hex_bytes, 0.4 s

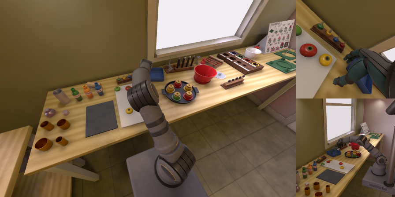R -49 535 646, 0 100 0, -23 0 97, 59, tips 13 4 105, 20 75 105, 5 75 105. Base. Camera 614, 0 76 65, 100 0 0

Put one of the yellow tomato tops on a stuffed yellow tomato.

9458978CF8167F277D432800800800800800800800800800800800800
